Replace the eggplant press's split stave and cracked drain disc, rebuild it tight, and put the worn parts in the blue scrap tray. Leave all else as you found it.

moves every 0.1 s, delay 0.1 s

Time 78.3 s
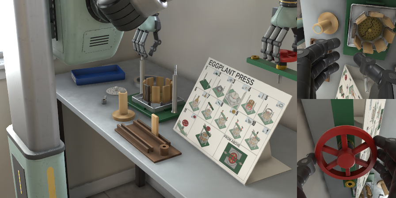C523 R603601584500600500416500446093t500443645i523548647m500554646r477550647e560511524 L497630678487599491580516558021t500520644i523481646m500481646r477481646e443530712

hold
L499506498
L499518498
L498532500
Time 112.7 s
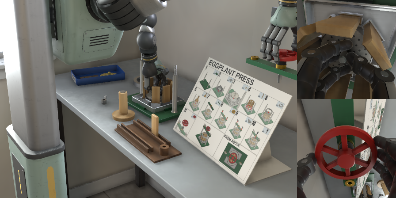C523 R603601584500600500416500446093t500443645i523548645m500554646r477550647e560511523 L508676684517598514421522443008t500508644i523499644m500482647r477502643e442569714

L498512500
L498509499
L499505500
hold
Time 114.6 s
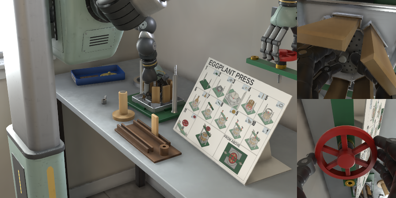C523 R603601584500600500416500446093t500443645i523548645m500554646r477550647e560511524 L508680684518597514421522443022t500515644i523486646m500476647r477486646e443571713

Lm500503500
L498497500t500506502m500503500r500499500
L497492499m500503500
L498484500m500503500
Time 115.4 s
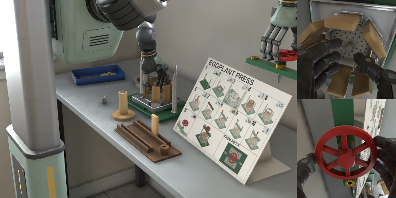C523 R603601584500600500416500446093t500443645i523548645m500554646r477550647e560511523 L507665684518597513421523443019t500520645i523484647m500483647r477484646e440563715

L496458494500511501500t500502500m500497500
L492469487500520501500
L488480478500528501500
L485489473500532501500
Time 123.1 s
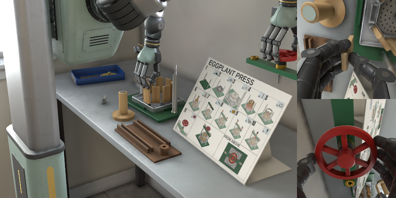C523 R603601584500600500416500446093t500443645i523548646m500554646r477550647e560511523 L497656665487599491581516557004t500510645i523497645m500489648r477492646e455547711

L493500535500499499500
L495500523
hold
L498499501
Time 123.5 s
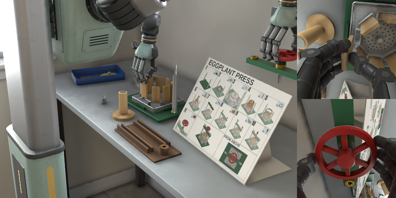C523 R603601584500600500416500446093t500443645i523548646m500554646r477550647e560511523 L495657676488599490580516557004t500510645i523497645m500489648r477492646e448547713

hold
hold
hold
L503500503500502501500
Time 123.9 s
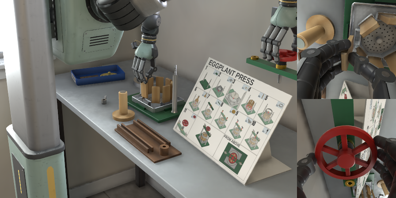C523 R603601584500600500416500446093t500443645i523548646m500554646r477550647e560511523 L495657676488599491580516557004t500510645i523497645m500489648r477492646e448547713

L507501507499505502500
L506505506499506502500
L502510503499504501500
L500511501
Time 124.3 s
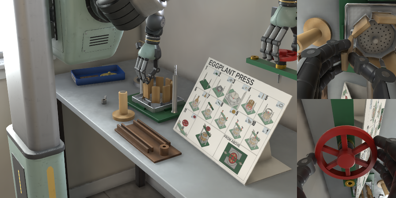C523 R603601584500600500416500446093t500443645i523548646m500554646r477550647e560511524 L498659678484598490584519551004t500510645i523497645m500489648r477492646e452548712

L499509501500501500500e508502497
L498509500e507503498
L498509500
L499510499
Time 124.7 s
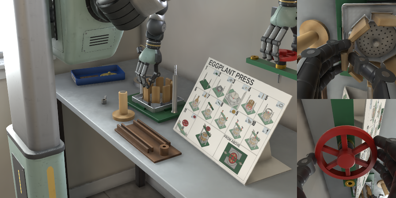C523 R603601584500600500416500445093t500443645i523548646m500554646r477550647e560511523 L498663678484598490584519550004t500510645i523497645m500489648r477492646e454549711

L499509500
L498505500
hold
Lt500492497m500512495
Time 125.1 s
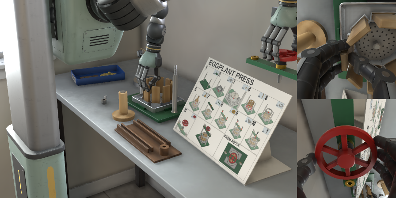C523 R603601584500600500416500446093t500443645i523548646m500554646r477550647e560511523 L498666678484598490584519550004t500510644i523497645m500489648r477492646e455551711

hold
hold
Lt500495498m500507497r500502499
L499499500500501500500t500499500m500501500r500501500
Lt500501500i500499500m500499500r500499500
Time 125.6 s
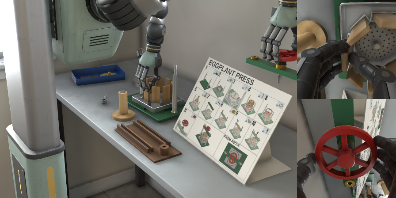C523 R603601584500600500416500446093t500443645i523548646m500554646r477550647e560511523 L498666678484598490584519550004t500511645i523497645m500488648r477492646e455551711

hold
Lt500501500i500498500m500499500r500499500
Lt500501500i500498500r500498500
Lt500504500i500495501m500496500r500495500
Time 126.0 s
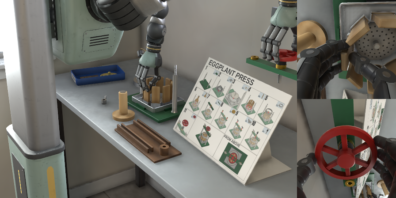C523 R603601584500600500416500446093t500443645i523548646m500554646r477550647e560511523 L498666678484598490585519550008t500512645i523496645m500486648r477490646e455551711

Lt500509499i500488501m500494499r500491500
Lt500511500i500485501m500492499r500489500
Lt500512500i500484501m500491499r500488500
Lt500512500i500485500m500490499r500488500
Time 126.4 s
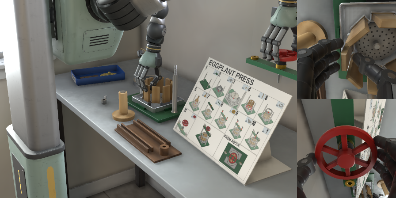C523 R603601584500600500416500446093t500443645i523548646m500554646r477550647e560511523 L498666678484598490585519550026t500522645i523482646m500479647r477479646e455551711

Lt500510500i500489500m500491499r500491500
Lt500506500i500493500m500494500
hold
L498498500
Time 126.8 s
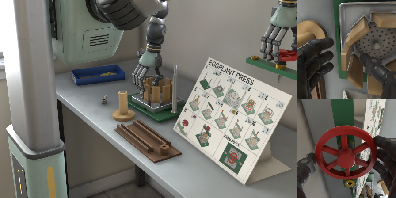C523 R603601584500600500416500446093t500443645i523548646m500554646r477550647e560511523 L498666678484598490585519550043t500531645i523471646m500471646r477471646e455551711

L498494500
L498490499
L498488499
L498486500t500503500i500497500m500497500r500497500
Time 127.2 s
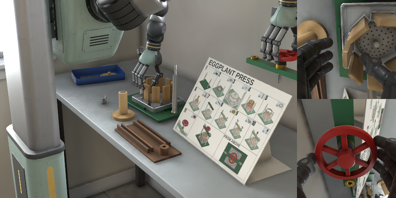C523 R603601584500600500416500446093t500443645i523548646m500554646r477550647e560511523 L498663678484598490585519550043t500531645i523470646m500470647r477471646e454549711

L499481501t500506500i500493500m500494500r500493500
L501479502500499499500t500510500i500490500m500491500r500490500
L506480506t500511500i500489500m500489500r500489500
L512484511501498499500t500512500i500489500m500488500r500489500
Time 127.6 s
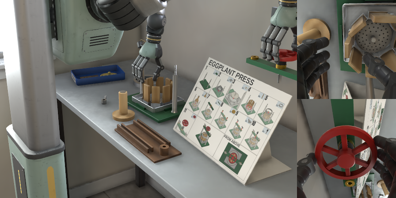C523 R603601584500600500416500446093t500443645i523548646m500554646r477550647e560511523 L499656679485598490584518550056t500538645i523463646m500464647r477463646e452546712

L520489517502497498500t500512500i500489500m500488500r500489500
L525494521502496497500t500513500i500488500m500488500r500488500e511495495
L527498523502495497500t500513500i500488500m500489500r500488500e515498493
L528500524502495497500t500513500i500488500m500489500r500488500e516502493
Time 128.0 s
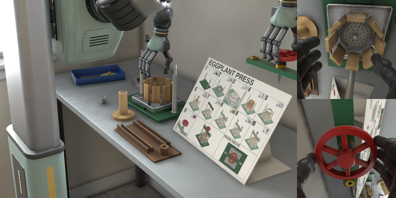C523 R603601584500600500416500446093t500443645i523548646m500554646r477550647e560511523 L508653687488599492582514555085t500551645i523449647m500449647r477449647e454543711

L528501524502495497500t500514500i500489500m500489500r500489500e516504493
L528502524502495496500t500512500i500489500m500488500r500489500e518505491
L527502523502495496500t500510500i500489500m500488500r500489500
L528502524503495496500t500509500i500489499m500489499r500489499
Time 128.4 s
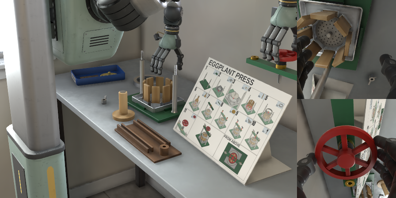C523 R603601584500600500416500446093t500443645i523548646m500554646r477550647e560511523 L522654698493600494578509561114t500566645i523434647m500434647r477434647e460544708

L527502523503496497500t500511498i500490498m500490498r500489498
L527502523503496497500t500514495i500490496m500490496r500490496
L526502522502496497500t500514493i500489494m500489494r500490494
L523502520502497498500t500512493i500490494m500490494r500491494
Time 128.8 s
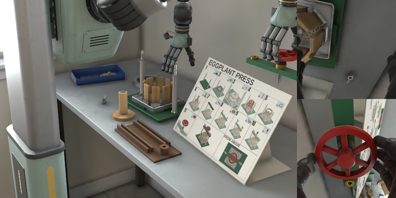C523 R603601584500600500416500446093t500443645i523548646m500554646r477550647e560511523 L536655709498600497574504567126t500581642i523420643m500419643r477420643e471548702

L517501516502497498500t500507495
L512500511t500504497
hold
Lm500500499
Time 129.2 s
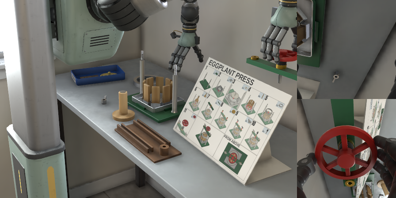C523 R603601584500600500416500446093t500443645i523548646m500554646r477550647e560511523 L543656715499600499572502569126t500588637i523413639m500413639r477414639e476550698

hold
hold
L498499500
hold
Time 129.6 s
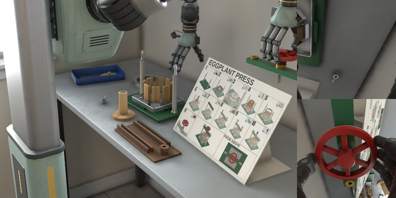C523 R603601584500600500416500446093t500443645i523548646m500554646r477550647e560511523 L542656714499600499572501569126t500589637i523413639m500414639r477413639e476551697

B500501501
B501509512
B503522529
B504534546
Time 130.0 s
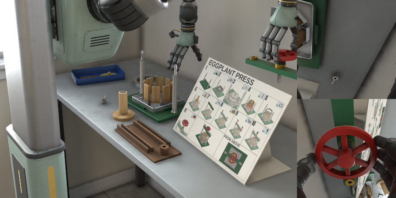C523 R602601592499600501418500442093t500443645i523549646m500554646r477550647e560511532 L536655721499600500570501572126t500589637i523413639m500413639r477413639e469551703

B504541554
B504542555
B504534545
B503521529
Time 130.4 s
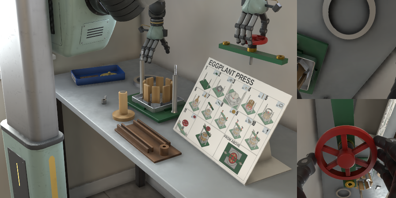C523 R587600633500600499428499431093t500443645i523548646m500554646r477550647e558511560 L504657750500600498558502581126t500589637i523413639m500413639r477413639e447551718

Ri500480499m500479499r500481499
hold
hold
hold
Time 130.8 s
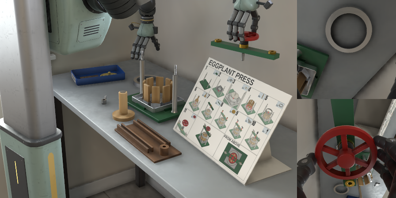C523 R586601636499600500429500429093t500443645i523548646m500554646r477550647e556511569 L500655752499600499556501583126t500589637i523413639m500413639r477413639e438550722

hold
hold
hold
hold
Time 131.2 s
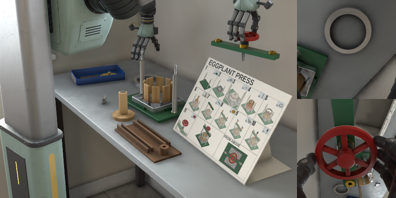C523 R584601640500600500430500429093t500443645i523548646m500554646r477550647e556511570 L498656754499600498556502583126t500589637i523413639m500413639r477413639e438551722

hold
hold
hold
L497510501
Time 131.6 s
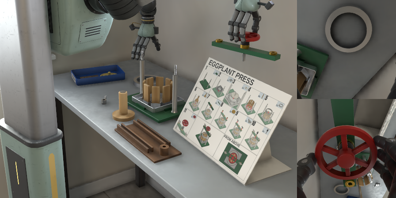C523 R585601638500600500429500429093t500443645i523548646m500554646r477550647e556511570 L499656753499600499556501583126t500589637i523413639m500413639r477413639e438551723

L496522501
L497532500
L498538499
L498536498
